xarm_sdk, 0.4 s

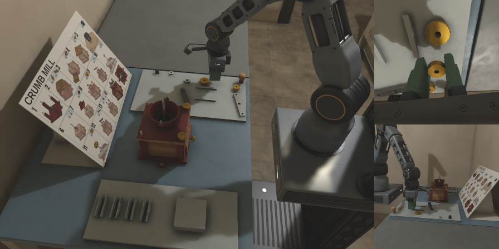R 390 -245 55, 0 0 -100, 12 -99 0, 24. Base. Camera 398 614 782, 7 -64 -77, -99 -12 2
arm.set_servo_cartesian([390.2, -244.7, 54.9, 179.8, 0.1, 6.9])
arm.set_gripper_position(221)
base.move(0.0, 0.0, 0.0)

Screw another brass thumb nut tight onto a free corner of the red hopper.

arm.set_servo_cartesian([447.4, -176.0, 92.0, 179.8, 0.1, 32.2])
arm.set_gripper_position(4)
base.move(-0.1, 0.0, 0.0)
